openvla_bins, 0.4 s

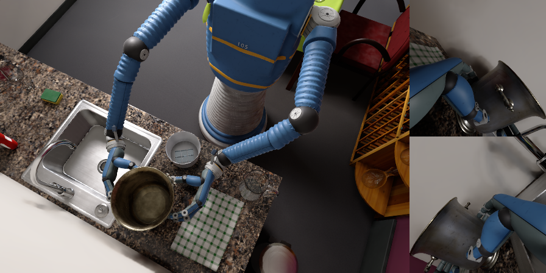R -318 235 1183, 79 59 -19, -62 73 -29, 122, tips 26 1 198, 37 149 200, 7 148 199, -22 149 194. L -151 273 1170, -98 19 -4, -19 -91 36, 123, tips 27 -1 198, 37 -150 199, 7 -149 200, -22 -149 194. Camera 2220, 1 -37 -93

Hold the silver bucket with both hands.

130 129 128 128 128 128 180 128 129 128 129 126 129 128 128 128 128 128 128 125 128 128 128 128 128 181 128 128 128 128 129 128 128 128 128 128 128 128
